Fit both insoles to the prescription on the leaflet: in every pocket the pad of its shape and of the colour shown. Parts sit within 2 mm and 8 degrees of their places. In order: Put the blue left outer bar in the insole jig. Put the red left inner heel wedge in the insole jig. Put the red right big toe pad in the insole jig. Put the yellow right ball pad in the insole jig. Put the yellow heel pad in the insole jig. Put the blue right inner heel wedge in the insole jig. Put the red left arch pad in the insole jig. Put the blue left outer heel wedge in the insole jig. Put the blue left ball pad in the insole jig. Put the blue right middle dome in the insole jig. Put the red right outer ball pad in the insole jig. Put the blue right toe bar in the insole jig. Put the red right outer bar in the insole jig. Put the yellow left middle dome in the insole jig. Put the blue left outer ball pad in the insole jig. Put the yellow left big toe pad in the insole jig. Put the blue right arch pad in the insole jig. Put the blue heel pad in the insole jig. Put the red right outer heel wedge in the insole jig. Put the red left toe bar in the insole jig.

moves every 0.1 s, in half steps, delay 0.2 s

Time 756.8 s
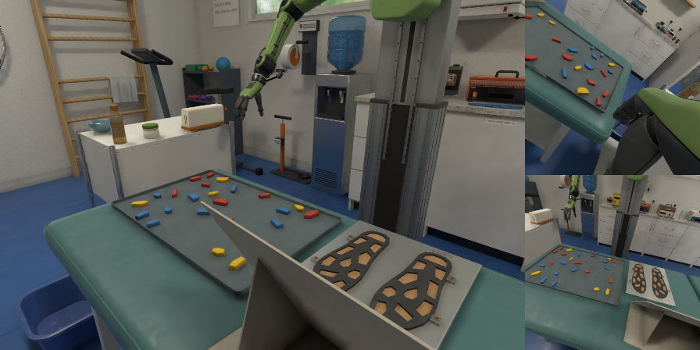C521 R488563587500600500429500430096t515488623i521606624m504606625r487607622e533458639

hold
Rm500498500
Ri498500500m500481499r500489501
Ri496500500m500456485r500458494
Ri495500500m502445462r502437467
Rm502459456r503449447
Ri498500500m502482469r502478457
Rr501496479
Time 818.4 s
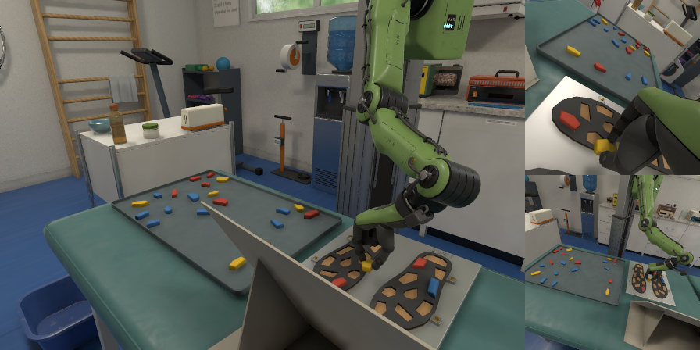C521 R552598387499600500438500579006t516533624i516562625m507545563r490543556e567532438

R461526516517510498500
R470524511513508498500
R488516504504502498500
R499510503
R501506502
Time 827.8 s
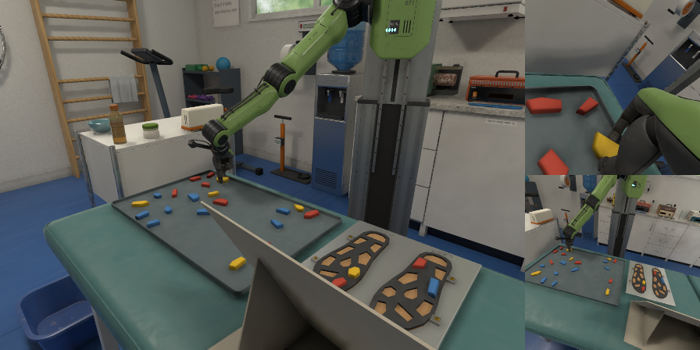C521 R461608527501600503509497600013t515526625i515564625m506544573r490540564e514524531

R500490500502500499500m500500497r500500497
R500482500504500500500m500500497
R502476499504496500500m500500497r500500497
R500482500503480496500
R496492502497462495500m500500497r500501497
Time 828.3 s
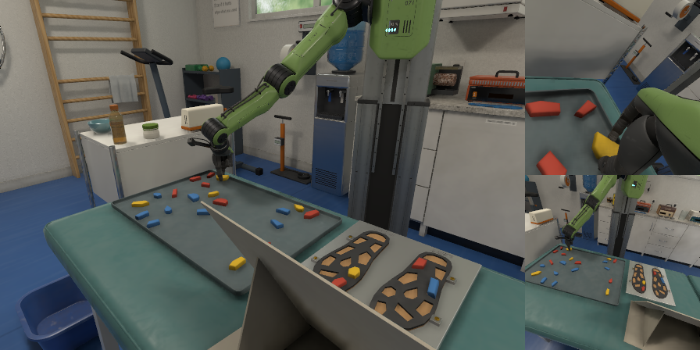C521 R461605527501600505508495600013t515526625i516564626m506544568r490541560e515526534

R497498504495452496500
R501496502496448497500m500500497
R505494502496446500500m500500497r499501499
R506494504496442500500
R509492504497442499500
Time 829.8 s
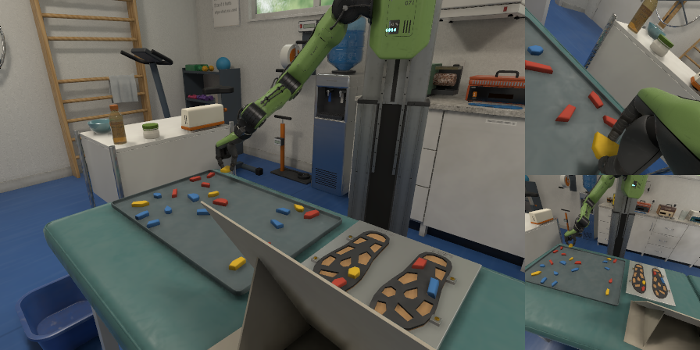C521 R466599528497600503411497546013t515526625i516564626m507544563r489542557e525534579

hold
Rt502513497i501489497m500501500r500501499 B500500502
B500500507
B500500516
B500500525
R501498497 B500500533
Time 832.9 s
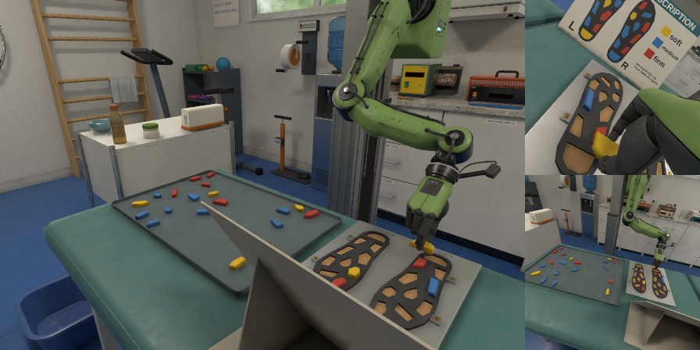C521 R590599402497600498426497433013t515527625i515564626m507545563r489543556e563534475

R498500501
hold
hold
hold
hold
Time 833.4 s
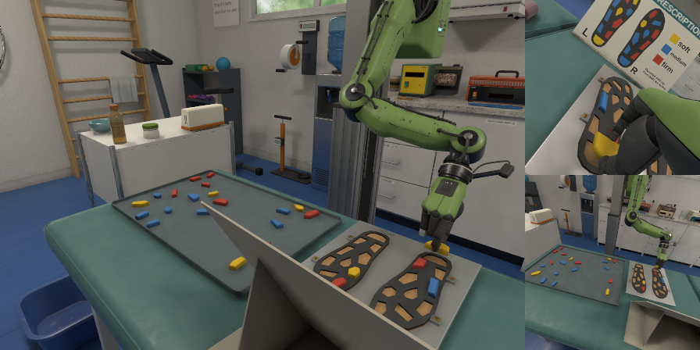C521 R593599401497600498428497431013t515527625i515564626m507545563r489543556e565534474

R499512498502498499500
R498524496501498497500
R499524498501498497500
R500516500501500497500
R500512500
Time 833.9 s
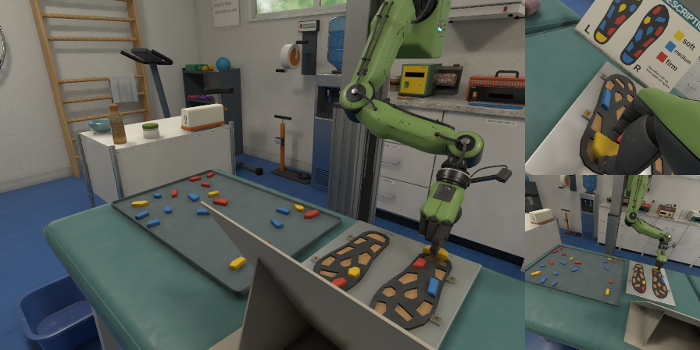C521 R593603400498600499429498430013t515527625i515564626m507545563r489543556e566534474

R500508500
R500506500
R500506500500500500500
R502504499
hold
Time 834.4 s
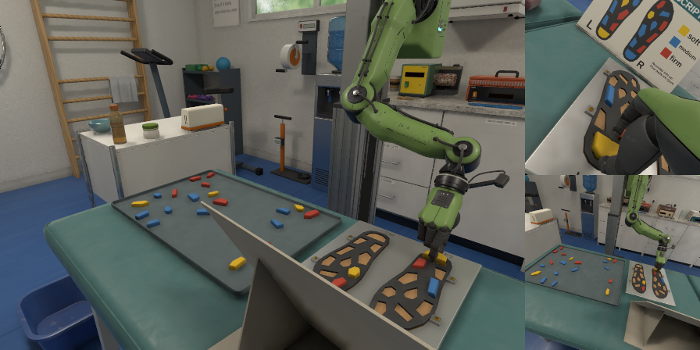C521 R593605400499600500429499430013t515527625i515564626m507545563r489543556e567535474

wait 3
R501500502500500500500
hold
hold
R500502500t500510498i501492498
Rt500503499i500497499
Rt500499500i500501500
Rt500498500i500502500
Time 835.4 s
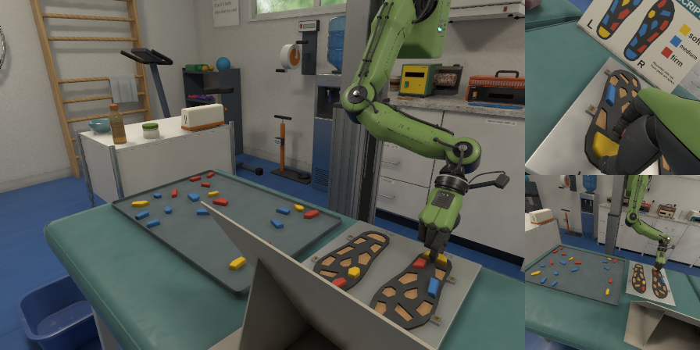C521 R593605400500600500429500430014t515526625i515564626m507545563r489543556e567535474

Rt500497500i500504500
Rt500496500i500505500
Rt500497500i500507500m500498503r500498504
Rt500500499m500498507r501497506
Rt500501500i500505500m500499509r501498507
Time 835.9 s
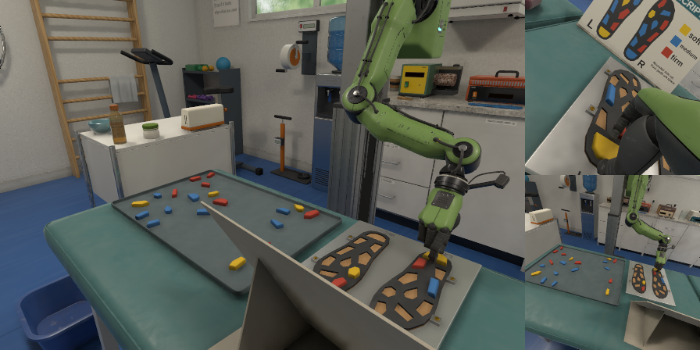C521 R593605400500600500429500430020t515521625i515569625m507544564r489543556e567535474

Rr500499506
Rt500501500m500501504r500500504
R500500500m500500502r500500503
R500498500i499500501
R500494500
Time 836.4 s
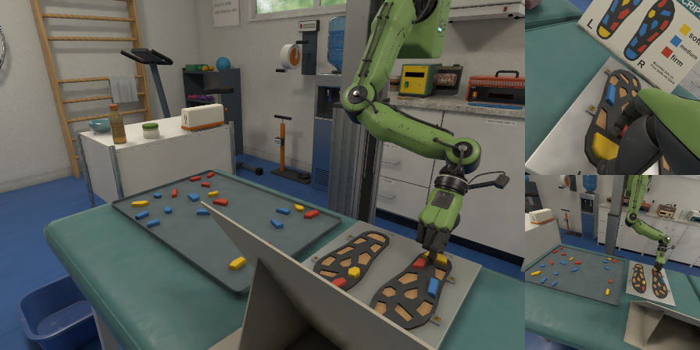C521 R593605400500600500429500430020t515523624i515573625m507544573r490540565e567535475

R502490499i500498500m500500501
R502482499499500503500i500498499
R497476504497496504500
R487478518493478504500i500499500
R473480534490458503500
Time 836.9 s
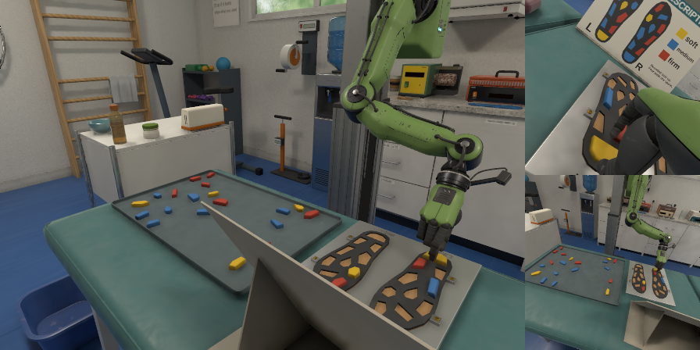C521 R593601401498600499429498429019t515523624i515571625m507543574r490540566e565534474

R466488547494450501500
R464494552497450499500
R467498553502450499500
R467500553506450499500
R472498546509460500500
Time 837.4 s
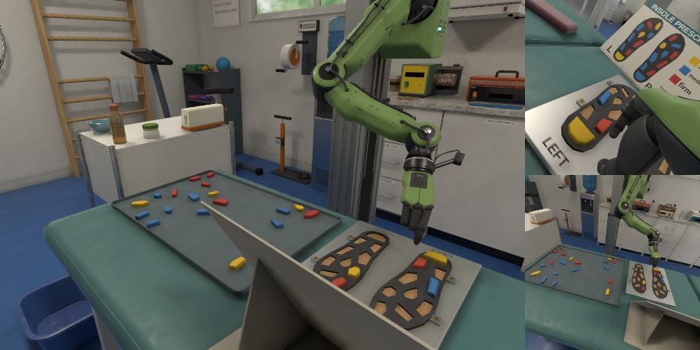C521 R584598412499600493467493406019t515523624i515571626m507543574r490540566e541516479

R482496534509470500500
R489498519506484499500
hold
hold
hold
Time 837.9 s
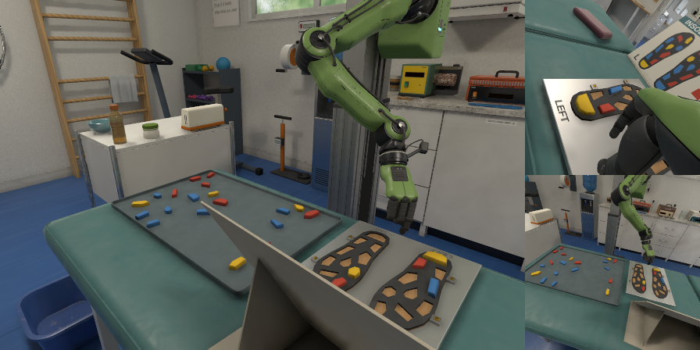C521 R580597420500600499490499400019t515523624i515571626m507543574r490540566e534501475

B499500497
B496500486
B492500470
R495500503 B488500455
B485501443
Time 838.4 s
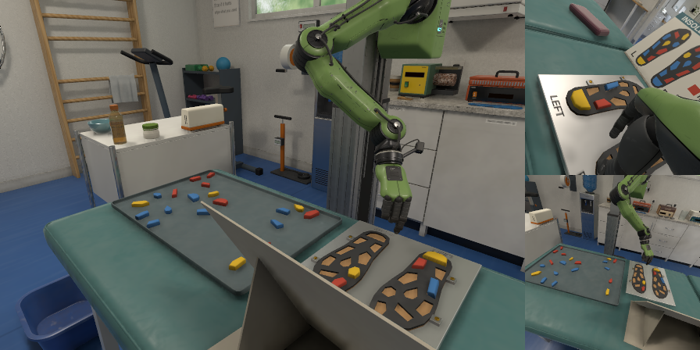C521 R573598423500600500485500401019t515523624i515571626m507543574r490540566e529501480

B483501435
B482501431
B481501431
B482501433
B484501440
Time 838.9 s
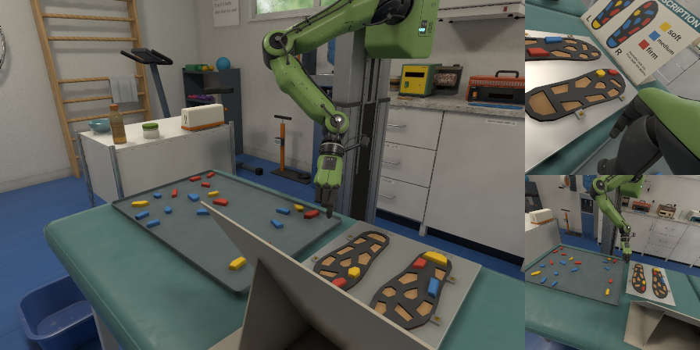C521 R536598445500600500462500408019t515523624i515571626m507543574r490540566e508501511

B487501451
B490500464
B494500480
R504500498
hold
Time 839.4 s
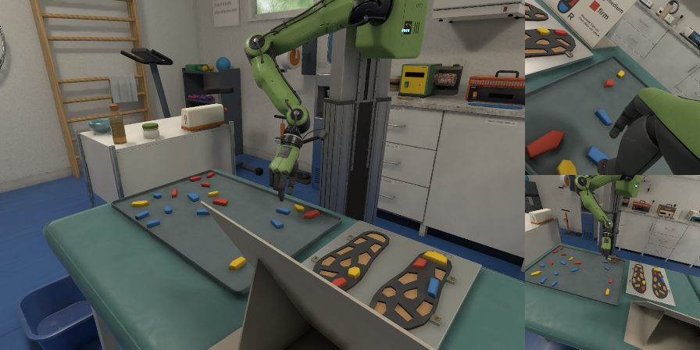C521 R514597466500600499447500415019t515523624i515571626m507543574r490540566e498501535

hold
hold
hold
R498520496500504500500t500502500i500497500
R495538491500508500500t500503499i500495499
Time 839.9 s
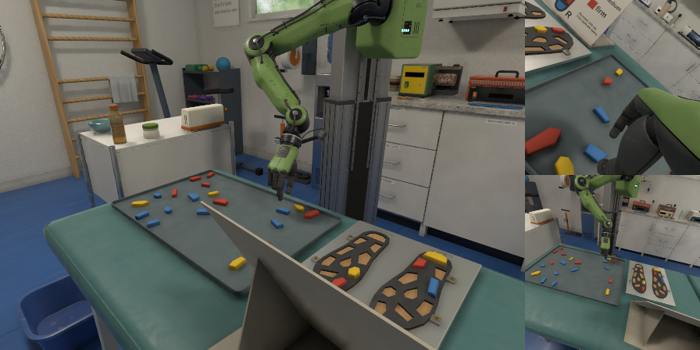C521 R515598466500600500447500415019t515523624i515571626m507543574r490540566e498501535

R498538492t500502500i500498500
R499528494t500503499i500496499m500500499
R500522496t500500501i500501500m499500500
R501518497
R500514500
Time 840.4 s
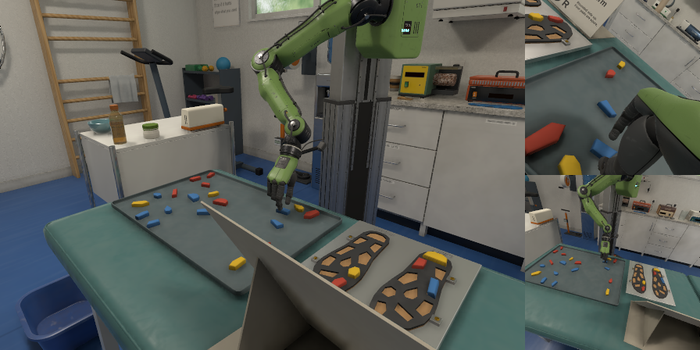C521 R514606464500600500444500417014t515526624i515567625m506543574r490540566e505514540

R500508500500500500500
R499504498
hold
R500500500
hold
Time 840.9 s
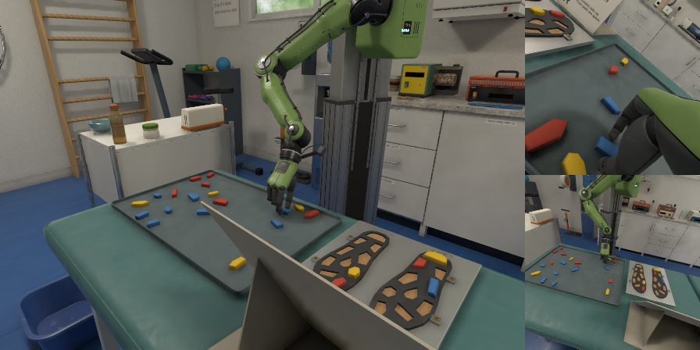C521 R514609464500600500444500417015t515525625i515568625m506543574r490540566e506516541

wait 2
Rt500506500i500497501
hold
Rt500506500i500495500
Rt500506500i500493500
Rt500505500i500493500
Rt500501499i500498499
Rt500505498i501494498m500500499r500500499
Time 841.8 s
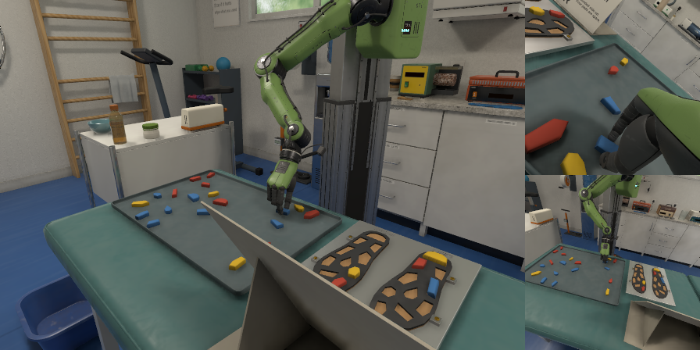C521 R514609464500600500444500417006t515533625i515563626m506543574r490540566e506516541

Rt501510496i502490496m501500497r500500497
Rt501513496i502488496
Rm500500497r500500497
R500496500i501489497m500500497r500500497
R500492500m500500497
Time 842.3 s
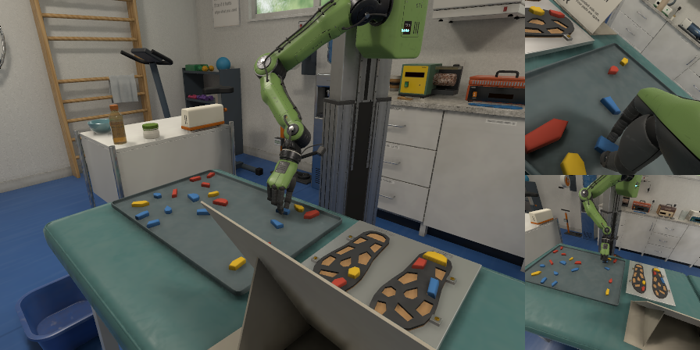C521 R514609464500600500444500417005t515533624i516561625m507543572r490540563e506516541

R500486500m500500497r500500497
R501478502
R497478504500488500500m500500497r500501497
R489484505501468497500
R483488506502456495500m500500497r500501498
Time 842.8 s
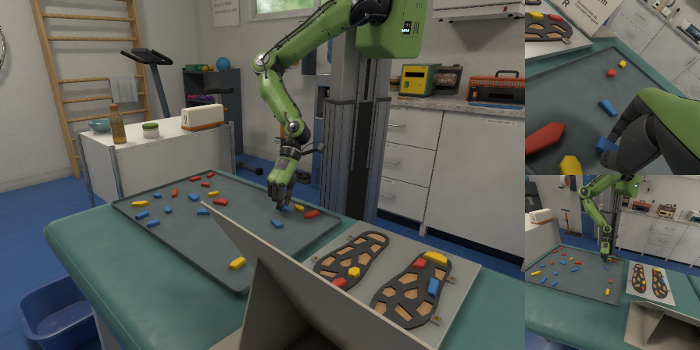C521 R514605464500600499445499416005t515533624i515561626m507544568r490541559e503511539

R483488506505452493500
R484488508505452493500m500501498r500501499
R484488508508454494500
R481488512508454494500
R478490518508454494500
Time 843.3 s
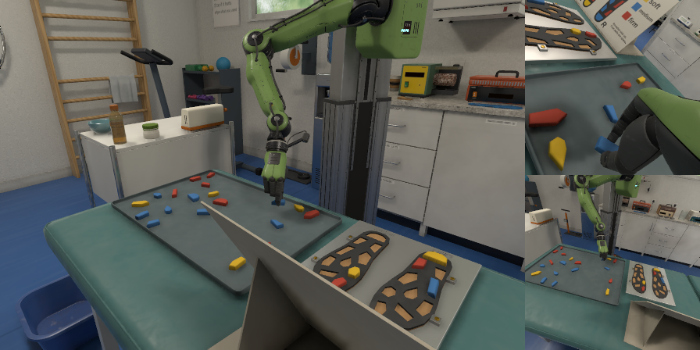C521 R510602466504600504484505401005t515533624i515561626m507544564r490542557e495494531

R474492524508456494500
R470492533506456495500
R470494538504460494500
R474496538502470495500
R482498530501480497500
